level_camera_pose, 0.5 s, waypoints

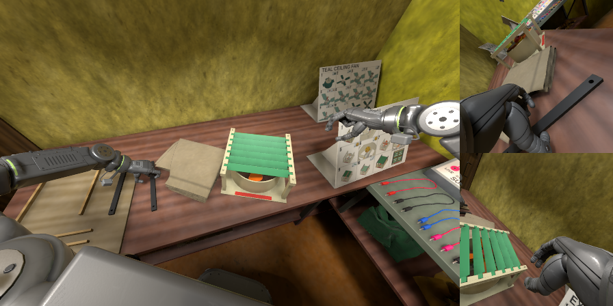R 313 323 362, -27 94 20, -47 -31 82, 25, tips 13 20 104, 20 58 105, 6 58 105, -9 34 55, -18 33 50. L -331 581 359, 0 100 0, -94 0 -33, 30, tips 13 -7 95, 14 -63 91, 6 -37 62, -9 -33 55, -18 -33 50. Base. Head 14 49. Camera 1413, 0 75 66, 100 0 0
R578581341473594520453469582025t500500500i500500500m500500500r500500500l500500500 L417645340500600500406500467030t500500500i500500500m500500500r500500500l500500500 B500500500 E500500

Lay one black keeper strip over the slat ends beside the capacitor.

R578581341473594520453469582026l499500499 L417650340500600501406500467019t501489495i500502500m499500500r500499500l500500499 E499500
